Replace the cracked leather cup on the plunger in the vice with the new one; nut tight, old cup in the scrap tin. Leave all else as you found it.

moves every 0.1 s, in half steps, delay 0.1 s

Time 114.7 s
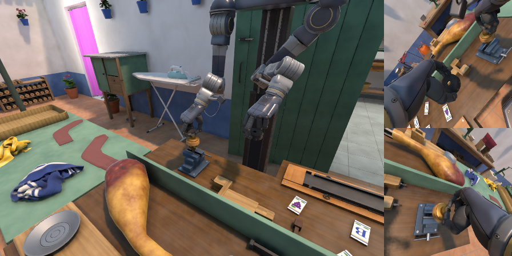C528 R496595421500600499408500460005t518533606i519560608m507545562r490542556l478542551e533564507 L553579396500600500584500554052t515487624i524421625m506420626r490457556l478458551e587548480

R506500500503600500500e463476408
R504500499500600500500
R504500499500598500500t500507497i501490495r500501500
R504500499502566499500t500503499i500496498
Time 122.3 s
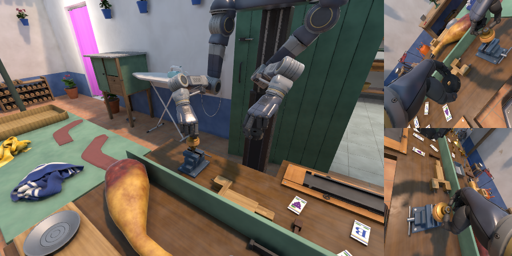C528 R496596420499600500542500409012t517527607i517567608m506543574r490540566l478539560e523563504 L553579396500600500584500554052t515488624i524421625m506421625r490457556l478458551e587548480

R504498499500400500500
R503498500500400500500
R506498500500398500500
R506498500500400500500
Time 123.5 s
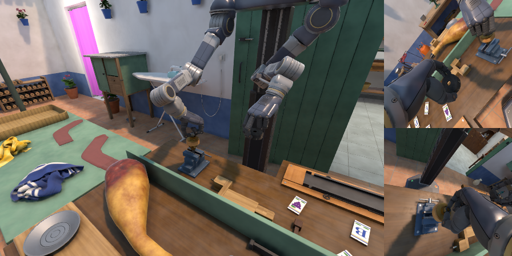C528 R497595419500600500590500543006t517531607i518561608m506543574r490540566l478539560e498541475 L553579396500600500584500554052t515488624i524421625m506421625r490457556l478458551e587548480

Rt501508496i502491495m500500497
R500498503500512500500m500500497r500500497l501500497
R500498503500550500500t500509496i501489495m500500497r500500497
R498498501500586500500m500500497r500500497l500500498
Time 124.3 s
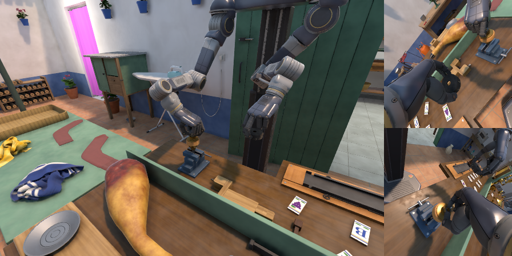C528 R496596419500600500596500471004t517533606i518560608m506543567r490540559l479539554e504553490 L553579396500600500584500554052t515488624i524421625m506421625r490457556l478458551e587548480

R501500504500600500500
R501500504500602500500
R501500504500602500500m500501499r499501499l500501499
R504500505500600500500
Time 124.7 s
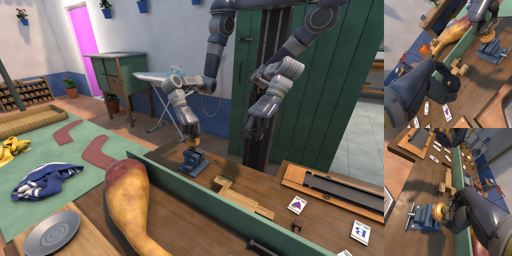C528 R496596420500600500548500412004t518533606i518560608m506543564r490540557l479540552e521562503 L553579396500600500584500554052t515488624i524421625m506421625r490457556l478458551e587548480

R504500505500596500500
R504500505501594502500m500501499r500502499
R505500503501592502500
R505500503500588500500
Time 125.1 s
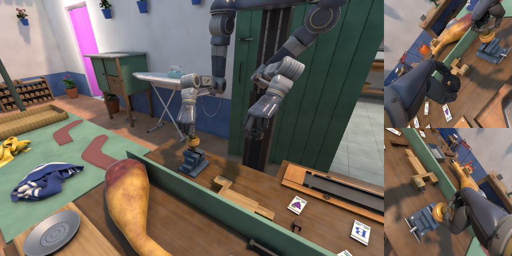C528 R496596420500600500475500403005t518533606i518561608m506545563r490542556l478541551e535565512 L553579396500600500584500554052t515488624i524421625m506421625r490457556l478458551e587548480

R507500502500588500500
R507500502501590502500
R506500500501592502500
R506500500501596502500
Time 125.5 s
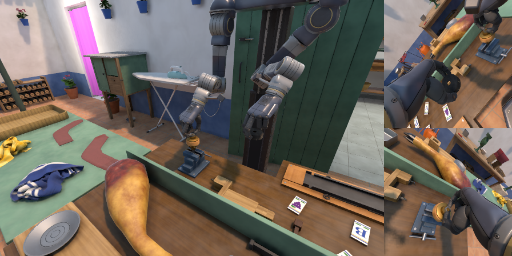C528 R496596421501600500419500441005t518533606i518560608m506545562r490543556l478541551e535565511 L553579396500600500584500554052t515488624i524421625m506421625r490457556l478458551e587548480

R506500500500600500500
R504500499500602500500e457476408
R504500499502602499500
R504500499502600499500t500508496
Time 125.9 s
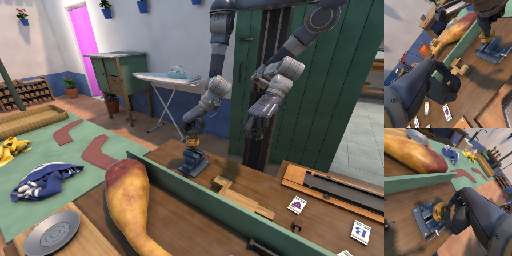C528 R496596421500600499401500512005t518533606i518560608m506545562r490543556l478541551e526562495 L553579396500600500584500554052t515488624i524421625m506421625r490457556l478458551e587548480

R504500499503574500500t500504498i501495497
R504500499502534499500t501500500i500501500
R503500500502482499500t501498500i500502500
R501500502502430499500t501496501i500503500
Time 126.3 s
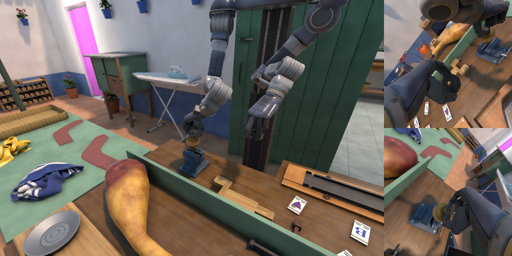C528 R497596421499600500421500561005t517533606i518561608m506545562r490543556l478541551e525557481 L553579396500600500584500554052t515488624i524421625m506421625r490457556l478458551e587548480

R500500503500402500500t500495501i499503500
R500500503500396500500t500496500i499505500m500499503r500499502l500499501
R500498500500396500500m500498507r500499504l500499503
R500498500500394500500m500498507r500497505l501497504
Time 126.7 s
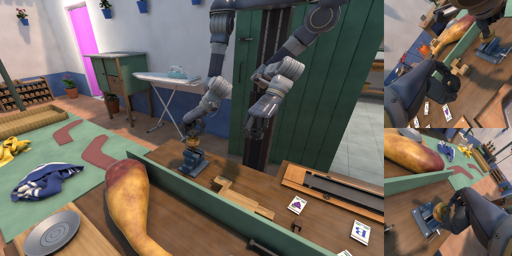C528 R496596421500600500400500501012t517528607i517565608m506545563r490542556l478541551e527562497 L554579396500600500584500554052t515488624i524421625m506421625r490457556l478458551e587548480

R500498500500398500500i500500499m500500506r500499506l501499505
R500498500498406501500m500501505
R500500500498408501500i500499500r500501503l500501503
R500500500498408501500m500500502r500500502l500500502
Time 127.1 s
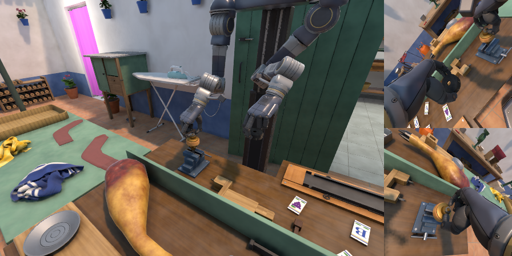C528 R496595421500600501427501431013t518527606i517567607m506543572r490541563l479539557e535565512 L553579396500600500584500554052t515488624i524421625m506421625r490457556l478458551e587548480

R499498498500408500500l500500502
R499498498500406500500m500500501r500499501
R502500499500402500500
R502498499500398500500r500500501
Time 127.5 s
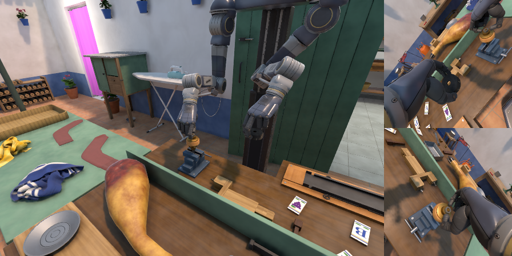C528 R496595420500600500489500401013t518527606i517567608m506543574r490540565l478539559e533565511 L553579396500600500584500554052t515488624i524421625m506421625r490457556l478458551e587548480

R502498499500396500500
R504498499500394500500
R506498500500398500500
R503496500500434500500e439470466
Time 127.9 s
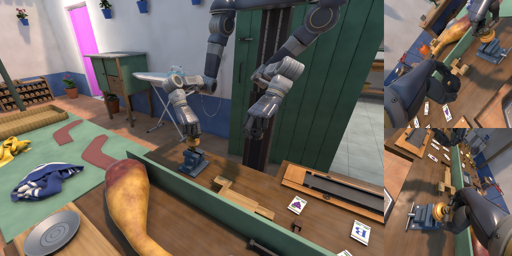C528 R496595420499600500562500422013t518527606i517567608m506544574r490540566l478539560e517561501 L553579396500600500584500554052t515488624i524421625m506421625r490457556l478458551e587548480

R503498500500474500500
hold
hold
hold
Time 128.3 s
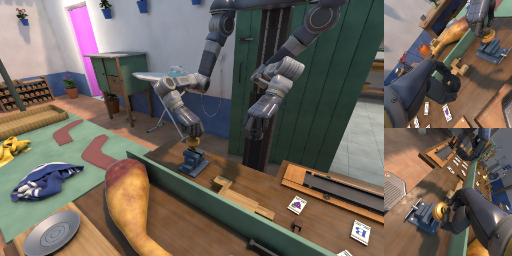C528 R496595420500600500583500444013t518527606i517567608m506544574r490540566l478539560e509557496 L553579396500600500584500554052t515488624i524421625m506421625r490457556l478458551e587548480

hold
hold
hold
R506498500500494500500
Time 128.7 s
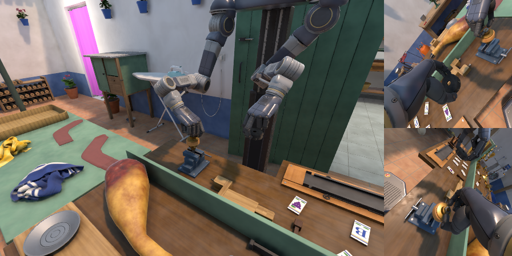C528 R496595420500600500583500444013t518527606i517567608m506544574r490540566l478539560e509557496 L553579396500600500584500554052t515488624i524421625m506421625r490457556l478458551e587548480

R506496500500490500500t500504500i501496500
R504498499500492500500t500505500i501495500
Ri501495500
Ri500495500
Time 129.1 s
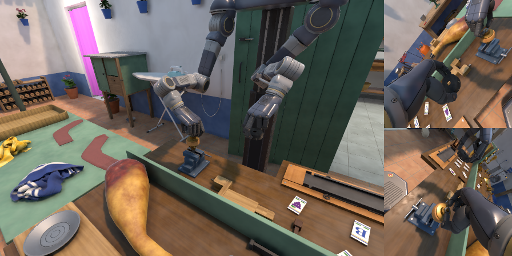C528 R496595419500600500586500448009t518530606i518564608m506544574r490540566l478539560e508556495 L553579396500600500584500554052t515488624i524421625m506421625r490457556l478458551e587548480

Rt500497500i500495500
Ri501495500
Rt500503499i501496498r500500499
Rt501512495i502491493m500500497r500500497l501500498
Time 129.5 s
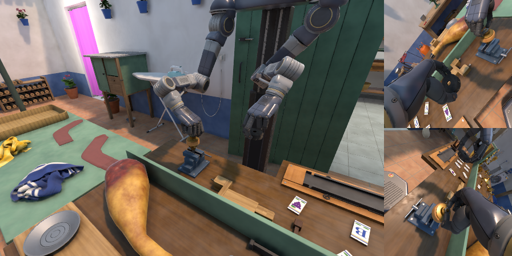C528 R497595419500600500586500449007t518529606i518559609m506544574r490540566l478539560e508556495 L553579396500600500584500554052t515488624i524421625m506421625r490457556l478458551e587548480

Rt502518491i503485489
Rt502518490i503483488m500500497r500500497l501500497
R503500503500502500500t502519490i504481488m500500497r500500497
R501510504500512500500m500500497r500500497l501500498
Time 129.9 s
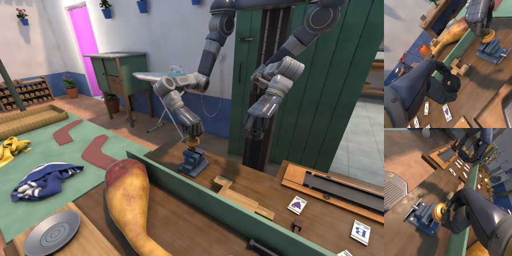C528 R496595419500600500586500448005t518532606i519559608m506544571r490540563l479539557e508556495 L553579396500600500584500554052t515488624i524421625m506421625r490457556l478458551e587548480

R498520504500528500500m500500497r500500497l500500498
R498522504500558500500m500500497r500500497l500500498
R500522506502586499500
R501520507502598499500m500500497r500501498l500501498
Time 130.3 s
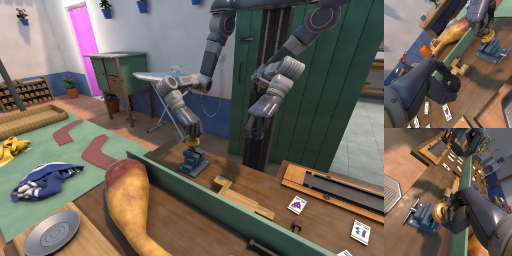C528 R496595419499600499571500430005t518532606i518560608m506544567r490540559l479540554e513559499 L554579396500600500584500554052t515488624i524421625m506421625r490457556l478458551e587548480

R501520507502602499500
R504520507503602497500
R504518507503602497500m500501498r499501499l500501498
R505518506502596499500
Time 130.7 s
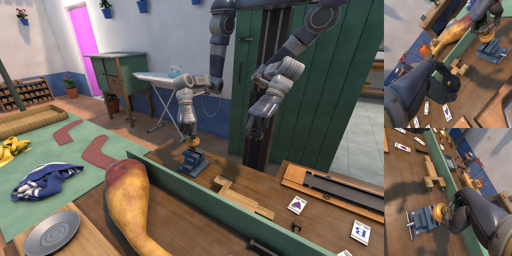C528 R496596420499600499504499400005t518532606i518560608m506544564r490541558l479540552e530564509 L554579396500600500584500554052t515488624i524421625m506421625r490457556l478458551e587548480

R505518506502590499500
R507518505502588499500r500501499
R507518505502588499500
R508518503502592499500
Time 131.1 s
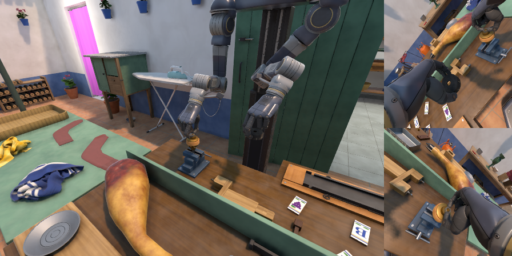C528 R496596420499600499438499421005t517532606i518560608m506545563r490542557l478541551e536565513 L554579396500600500584500554052t515488624i524421625m506421625r490457556l478458551e587548480

R508518503502598499500
R508518503502582499500
R508518503502542499500
hold
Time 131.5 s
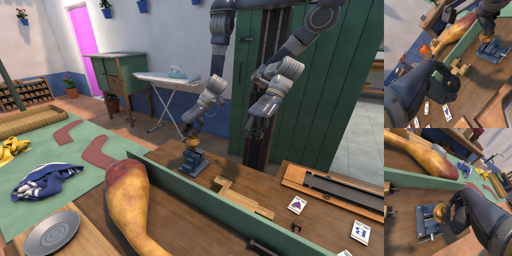C528 R496596421499600499403499476005t516532606i518560608m506545563r490542556l478541551e529564504 L553579396500600500584500554052t515488624i524421625m506421625r490457556l478458551e587548480

R505516503
hold
hold
R507518502502514499500
R507518502502526499500
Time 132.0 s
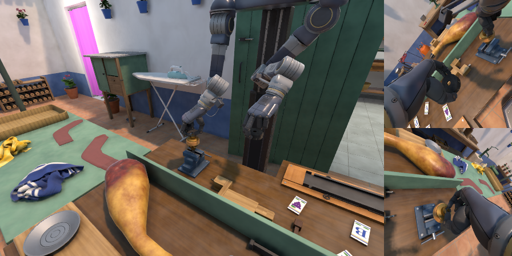C528 R496596421499600499402499480005t516532606i518560608m506545563r490542556l478541551e529564503 L554579396500600500584500554052t515488624i524421625m506421625r490457556l478458551e587548480

R507518502503530497500
R507518502503532497500
R507518502503532497500
R507516502502528499500 Lt502487499i498506499
